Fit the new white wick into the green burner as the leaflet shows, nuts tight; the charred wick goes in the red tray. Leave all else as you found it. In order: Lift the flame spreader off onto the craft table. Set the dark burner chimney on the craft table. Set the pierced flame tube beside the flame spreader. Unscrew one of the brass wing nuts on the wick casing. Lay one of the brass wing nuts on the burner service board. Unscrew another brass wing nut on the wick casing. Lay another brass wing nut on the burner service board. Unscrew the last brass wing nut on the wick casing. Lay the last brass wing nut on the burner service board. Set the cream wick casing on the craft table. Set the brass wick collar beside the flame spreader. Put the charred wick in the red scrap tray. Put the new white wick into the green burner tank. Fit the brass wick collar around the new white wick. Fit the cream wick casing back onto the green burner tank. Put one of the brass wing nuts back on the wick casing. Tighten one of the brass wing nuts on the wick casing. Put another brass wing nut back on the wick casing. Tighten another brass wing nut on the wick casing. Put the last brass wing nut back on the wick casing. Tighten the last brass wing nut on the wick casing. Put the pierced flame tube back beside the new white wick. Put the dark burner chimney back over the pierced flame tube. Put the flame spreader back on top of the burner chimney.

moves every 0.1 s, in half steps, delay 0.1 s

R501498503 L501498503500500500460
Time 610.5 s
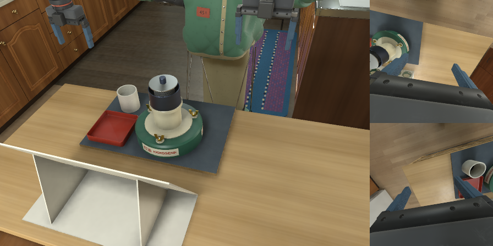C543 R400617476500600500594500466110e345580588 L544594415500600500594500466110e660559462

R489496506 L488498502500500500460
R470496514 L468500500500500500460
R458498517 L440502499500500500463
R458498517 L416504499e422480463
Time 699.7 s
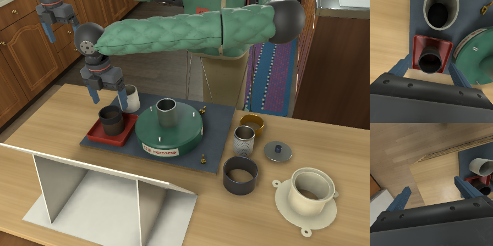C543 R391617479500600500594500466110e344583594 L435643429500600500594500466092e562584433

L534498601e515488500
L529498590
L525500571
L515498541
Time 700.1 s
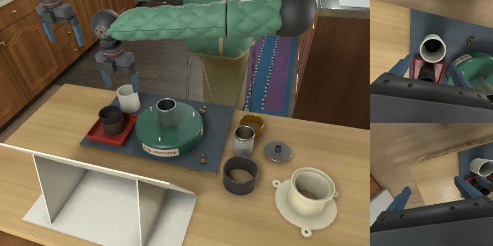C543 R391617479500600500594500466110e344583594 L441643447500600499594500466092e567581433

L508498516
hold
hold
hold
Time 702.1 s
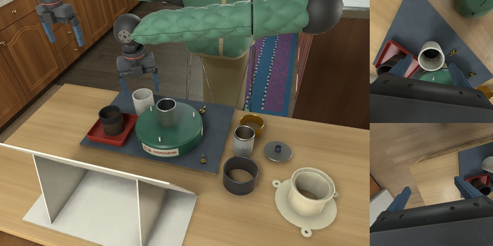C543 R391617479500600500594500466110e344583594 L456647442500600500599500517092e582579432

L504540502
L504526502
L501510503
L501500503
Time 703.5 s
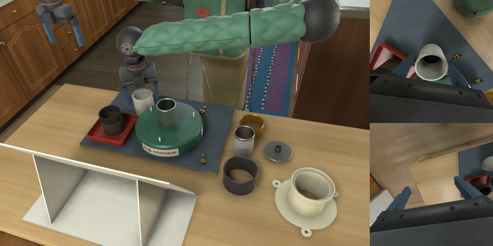C543 R391617479500600500594500466110e344583594 L456655442500600500599500517083e581584431

hold
L501498503500500500497
hold
L502496501500500500497
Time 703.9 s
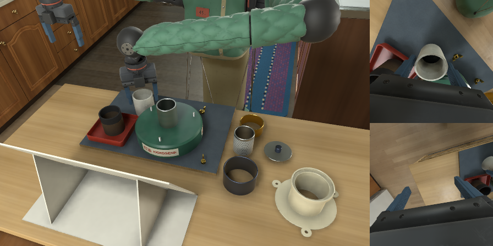C543 R391617479500600500594500466110e344583594 L456656442500600500599500517077e581584431

hold
L502496501500500500497
hold
L504498502500500500497
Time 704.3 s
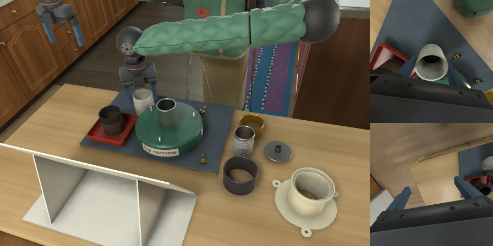C543 R391617479500600500594500466110e344583594 L456655442500600500599500517071e581584431

hold
L502498501499500502497
hold
hold
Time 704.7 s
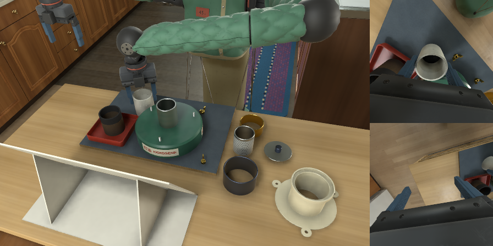C543 R391617479500600500594500466110e344583594 L456655442500600500599500517067e581584431

L502494501500500500497
L504476502
L504452502e491482505
L504424500500500500497e496466509
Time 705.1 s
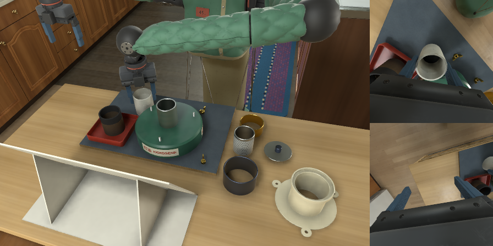C543 R391617479500600500594500466110e344583594 L456654442500600500599500517065e581583431

L506404496
L514398488
L522402479500500500497
L534412460
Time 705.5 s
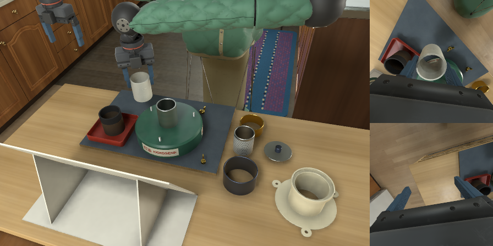C543 R391617479500600500594500466110e344583594 L457635441500600500599500517063e584574434

L542430446e528484505
L552452433e535492504
L559472425500500500497e539506499
L562496424
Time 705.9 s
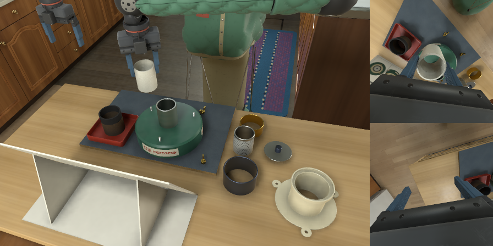C543 R391617479500600500594500466110e344583594 L467620427500600500599500517061e595569435

L559508427
L547514444
L531510463
L515502485498500499497
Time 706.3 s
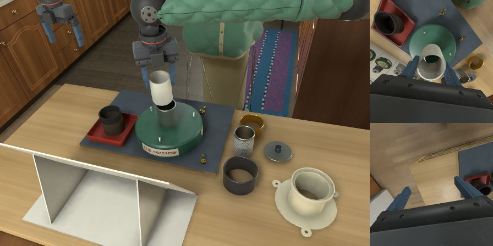C543 R391617479500600500594500466110e344583595 L477621414500600500599500517060e602573435

hold
hold
hold
L502502501
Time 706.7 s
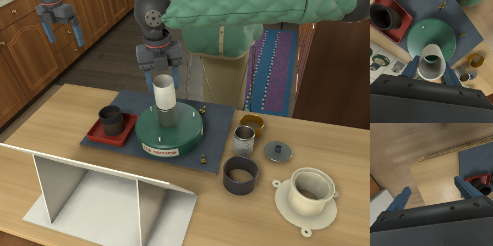C543 R391617479500600500594500466110e344583595 L479622412500600500599500517059e604574435

L502506501
L502508501
L502506501
hold
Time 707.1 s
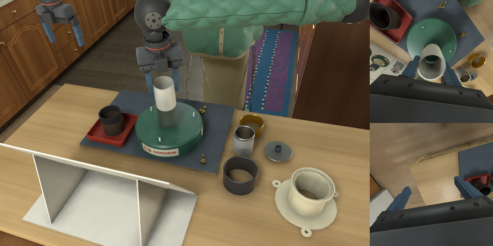C543 R391617479500600500594500466110e344583595 L479624411500600500599500517058e603575434

hold
L504500502502500501508
hold
L503500503500500500500
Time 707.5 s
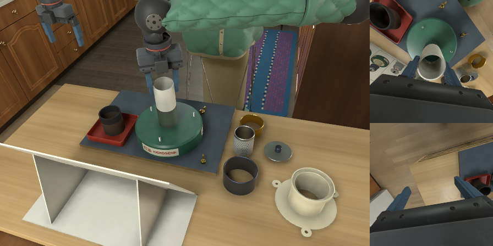C543 R391617479500600500594500466110e344583595 L479624411500600500599500517060e604575434

hold
L502496501
hold
hold
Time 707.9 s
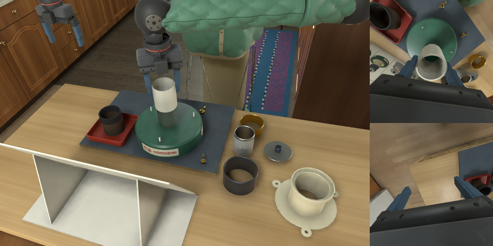C543 R391617479500600500594500466110e344583595 L479624411500600500599500517066e604575434

hold
L504500502
L504508502
L504512502
L502514501e489510495
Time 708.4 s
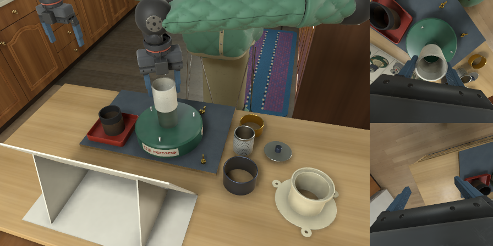C543 R391617479500600500594500466110e344583595 L479625412500600500599500517067e604575434

L502512501e488506497
hold
hold
hold
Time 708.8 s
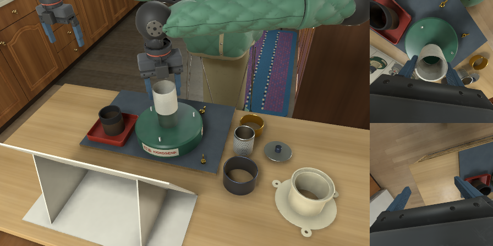C543 R391617479500600500594500466110e344583595 L479628411500600500599500517067e604575434

hold
L502512501
L502528501
L502538501
L502538501
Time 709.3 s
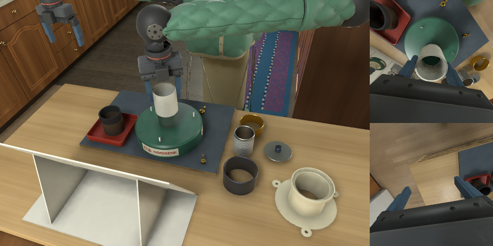C543 R391617479500600500594500466110e344583595 L479631411500600500599500517067e604577434

L502538501
L501536503
L501528503
L502518501
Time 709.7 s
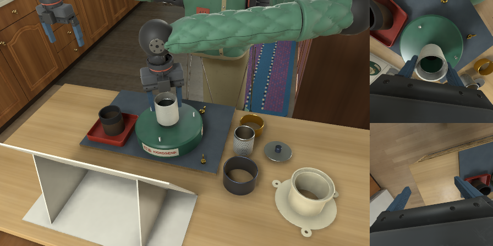C543 R391617479500600500594500466110e344583595 L479640412500600500599500517067e604582432

L502508501
hold
hold
L502498501499500502519
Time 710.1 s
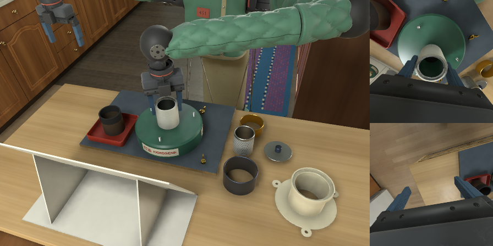C543 R391617479500600500594500466110e344583595 L479642412500600500599500517067e604583432

hold
hold
hold
L504492502
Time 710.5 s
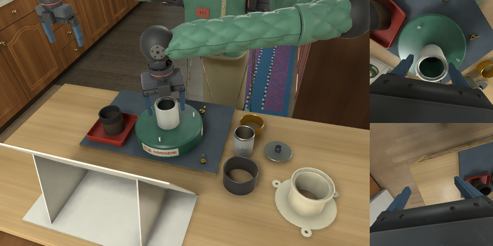C543 R391617479500600500594500466110e344583595 L478642412500600500599500517086e604583432

L504470502
L504446502e488478504
L510420502e492466508
L523410503500504500512e502468510
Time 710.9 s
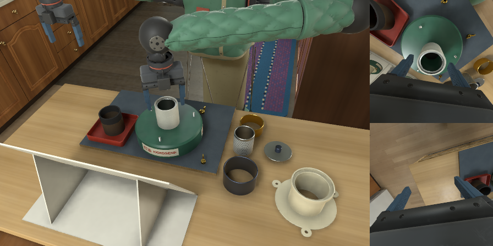C543 R391617479500600500594500466110e344583595 L479632411500600500599501517086e605577434

L550434504500510500500
L576470506500516500500
L593510506500520500500
L601534508500524500500e580532510
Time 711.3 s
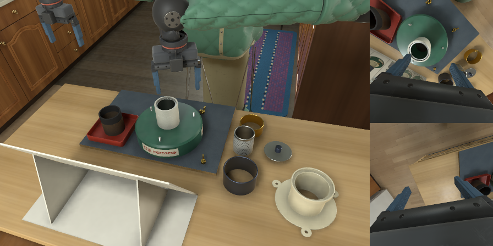C543 R391617479500600500594500466110e344583594 L491624412499600500600501508098e614575436

L604544506501524498500
L598542509501522498500
L600544509500522500500
L601544508500522500500e582536526
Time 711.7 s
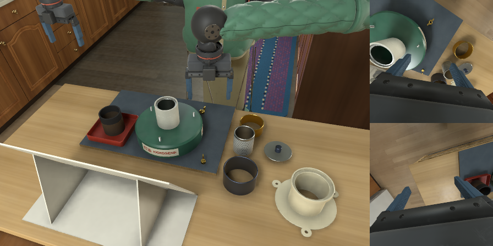C543 R391617479500600500594500466110e344583595 L513634414500600500599500490098e635583439

L602544506501522498500
L601546508501522498500
L595552507500522500500
L582556506500518500500
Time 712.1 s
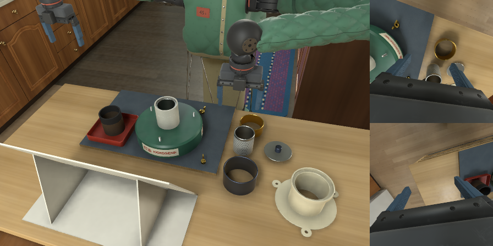C543 R391617479500600500594500466110e344583595 L537646415500600499596500471098e659593449

L555554503500512500500e537528520
L523544503
L506524502
L501506503
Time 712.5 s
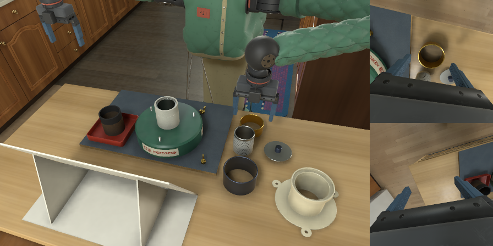C543 R391617479500600500594500466110e344583595 L545656415500600500594500466098e666597453

hold
hold
L502518501
L502540501
L502548501
